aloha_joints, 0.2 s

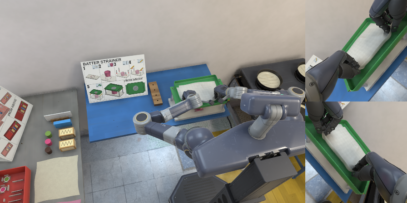R joints 47 74 -96 117 37 -71 58, 469 -109 179, 8 -5 -100, 95 29 7, 0, tips 14 37 126, 19 51 126, 5 50 126, -13 47 122, -28 49 110. L joints 39 74 -95 114 37 -73 60, 473 71 179, 8 4 -100, -94 33 -7, 0, tips 15 -41 125, 22 -55 127, 3 -52 126, -13 -47 122, -27 -49 110. Torso joints 621. Base. Camera -298 528 1442, 54 -15 -83, -24 -97 2
[0.686, 1.299, -1.651, 1.989, 0.648, -1.271, 1.041, 0.00, 0.015, -0.041, 0.125, 0.022, -0.055, 0.127, 0.003, -0.052, 0.126, -0.013, -0.047, 0.122, -0.027, -0.049, 0.110, 0.822, 1.299, -1.670, 2.042, 0.654, -1.247, 1.007, 0.00, 0.014, 0.037, 0.126, 0.019, 0.051, 0.126, 0.005, 0.050, 0.126, -0.013, 0.047, 0.122, -0.028, 0.049, 0.110, 0.621, 0.000, 0.000, 0.000]

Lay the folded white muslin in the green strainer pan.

[0.684, 1.299, -1.653, 1.986, 0.646, -1.274, 1.042, 0.00, 0.016, -0.048, 0.122, 0.021, -0.051, 0.125, 0.004, -0.054, 0.125, -0.013, -0.055, 0.122, -0.029, -0.056, 0.111, 0.821, 1.301, -1.671, 2.037, 0.659, -1.247, 1.001, 0.00, 0.016, 0.047, 0.122, 0.021, 0.052, 0.126, 0.004, 0.053, 0.125, -0.013, 0.055, 0.122, -0.028, 0.053, 0.110, 0.621, 0.000, 0.000, 0.000]
